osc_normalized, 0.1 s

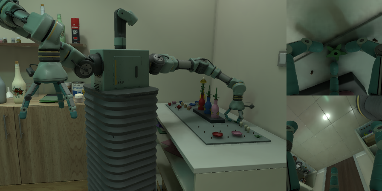R 388 -426 280, 0 0 -100, 0 100 0, 142, tips 0 -82 147, 71 41 147, -71 41 147. L 265 731 11, 0 0 -100, 89 -46 0, 47, tips 0 32 132, 27 -15 133, -27 -16 133. Base. Camera 1077 -559 451, -81 55 -19, 56 83 1

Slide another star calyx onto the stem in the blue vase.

[0.000, 0.000, 0.000, 0.000, 0.000, 0.000, -1.00, 0.000, 0.000, 0.000, 0.000, 0.000, 0.000, 0.000, 0.000, 0.000, 0.000, 0.000, 0.000, 0.000, 0.000, 0.000, 0.49, 0.000, -0.044, 0.001, -0.044, 0.025, 0.001, 0.042, 0.024, 0.000, 0.000, 0.000, 0.000]
